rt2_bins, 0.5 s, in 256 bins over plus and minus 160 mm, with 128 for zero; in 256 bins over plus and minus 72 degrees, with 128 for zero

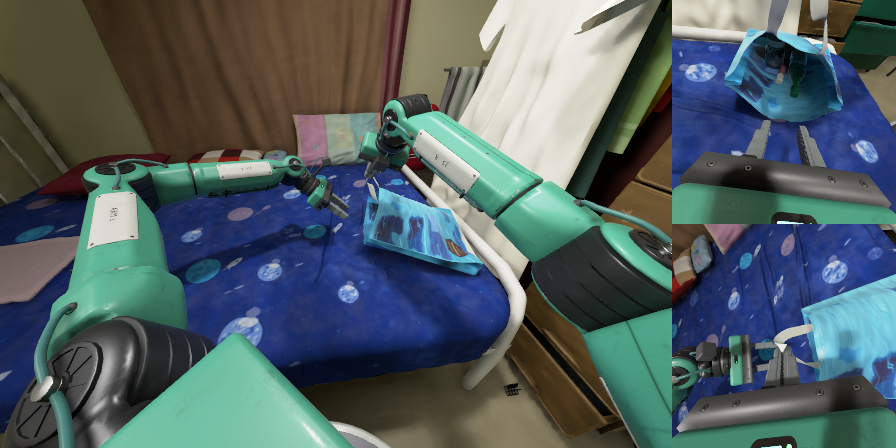R 653 341 250, 30 50 -81, 51 -81 -30, 2. L 625 405 114, 40 -67 -62, -86 -52 1, 40. Camera 123 56 508, 64 49 -59, 61 -79 0

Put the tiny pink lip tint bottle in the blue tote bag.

0 128 128 128 128 128 128 255 103 162 141 134 131 127 163
